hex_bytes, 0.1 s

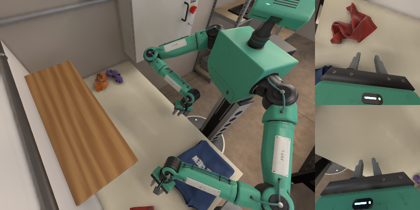R 176 861 550, -30 95 0, -95 -30 3, 27. L 39 866 96, -29 92 -28, -70 0 72, 44. Base. Camera 1776, 4 81 58, 100 -5 0

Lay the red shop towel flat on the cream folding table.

800800800800800800C1D80D7FC8077E080380E9A1800800800
